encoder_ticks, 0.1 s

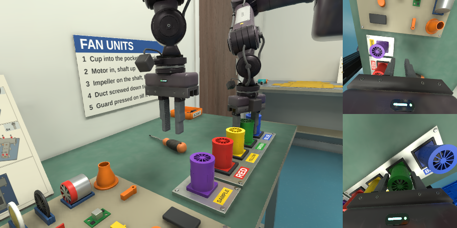R joints 88 5 -122 112 -60 -14 44, 286 -1 49, 0 0 -100, -51 -86 0, 60. L joints 106 66 -125 122 -69 -5 53, 370 281 136, 0 0 -100, 100 0 0, 26. Torso joints 797. Base. Camera 115 636 281, 57 -78 -25, -81 -58 -4
3048,2106,655,3317,1366,1894,2549,60,3253,2798,625,3441,1262,1986,2655,26,797,0,0,2048

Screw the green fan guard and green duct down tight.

3096,2074,612,3327,1417,1922,2245,60,3255,2799,626,3442,1260,1987,2656,26,796,0,0,2048
